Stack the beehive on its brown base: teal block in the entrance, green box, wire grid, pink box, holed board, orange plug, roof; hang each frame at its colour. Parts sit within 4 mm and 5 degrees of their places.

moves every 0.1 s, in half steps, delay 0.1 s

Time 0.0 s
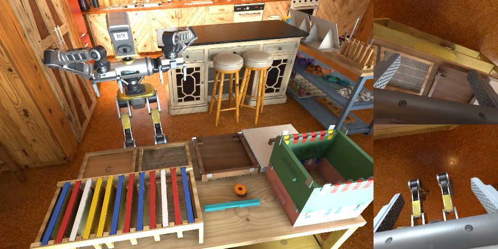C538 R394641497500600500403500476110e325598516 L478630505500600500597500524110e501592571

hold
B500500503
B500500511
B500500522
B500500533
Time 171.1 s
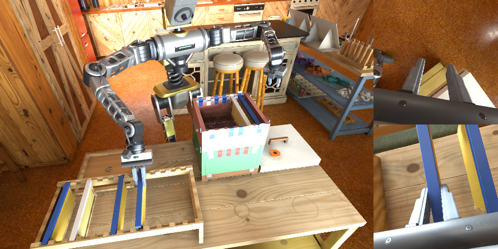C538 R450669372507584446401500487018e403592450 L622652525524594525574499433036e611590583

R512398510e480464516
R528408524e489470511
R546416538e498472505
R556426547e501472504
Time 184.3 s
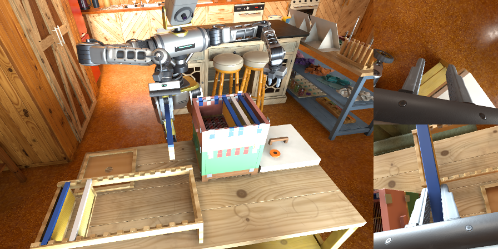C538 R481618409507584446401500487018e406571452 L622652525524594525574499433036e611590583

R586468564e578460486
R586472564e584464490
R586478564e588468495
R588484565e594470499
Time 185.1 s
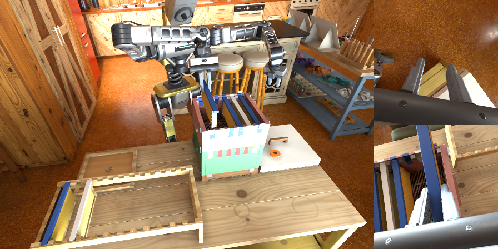C538 R518609438507584446401499487018e445557451 L622652525524594525574499433036e611590583

R563508549e573498518
R544508533e548500514
R521504516
R506502504
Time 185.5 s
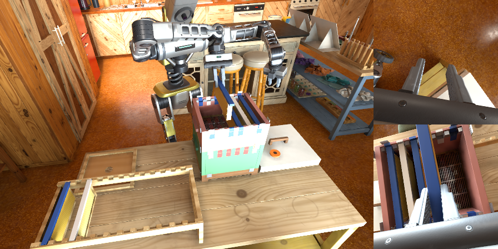C538 R532611449507584446401499487018e461556455 L622652525524594525574499433036e611590583

hold
hold
hold
R499512498
R500528496
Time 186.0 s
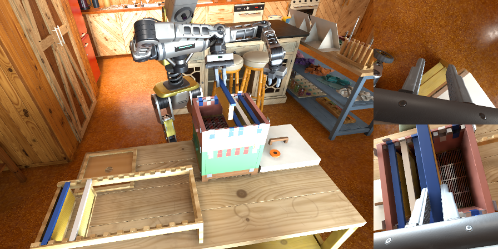C538 R533611449507584446401500486018e462556455 L622652525524594525574499433036e611590583

R500548496497502499500
R501562497
R499568498500500500500
R498568501
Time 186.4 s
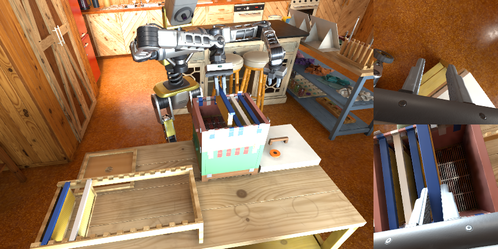C538 R533622449507583445401500487018e464560453 L622652525524594525574499433036e611590583

R498554501e511522496
R500536500e508512499
R500516500
hold
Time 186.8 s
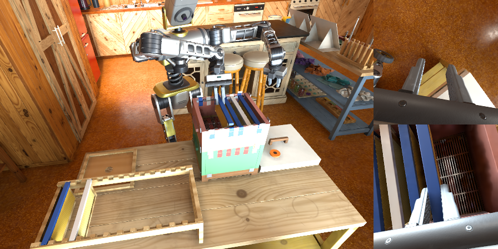C538 R533633448507583445401500487018e466566452 L622652525524594525574499433036e611590583

hold
hold
R502504499496500500500
R502510499494500500500
R499516503
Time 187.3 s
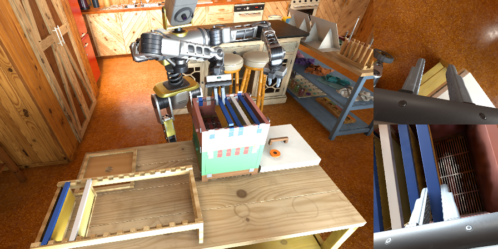C538 R533633448507583444401500487018e466566452 L622652525524594525574499433036e611590583

R498518505
R499520503502500499500
R502518499506500500510
R502512499504500500506
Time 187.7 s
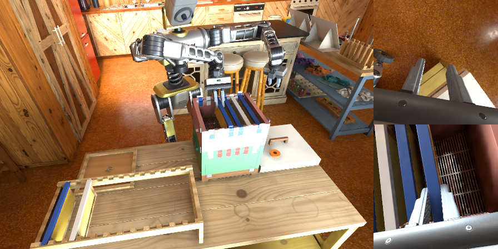C538 R533637449507582444401500487018e467568451 L622652525524594525574499433036e611590583

hold
hold
R500496500
R500478500
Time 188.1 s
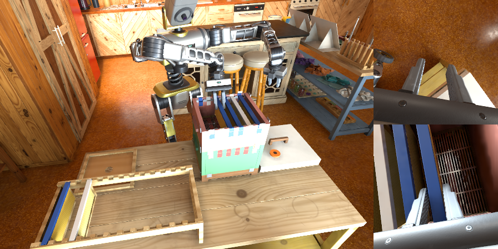C538 R533639449507583445401500487024e467569451 L622652525524594525574499433036e611590583

R497458499500500500505
R494434496e479464506
R486420490e469456507
R461430474e443466496
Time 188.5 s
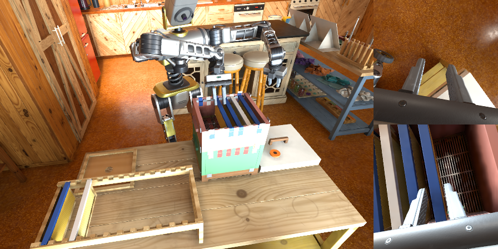C538 R533630449507583445401500487029e465565452 L622652525524594525574499433036e611590583

R433454459e418482486
R416480446e402494483
R413498443e401506486
R411512445e400514490
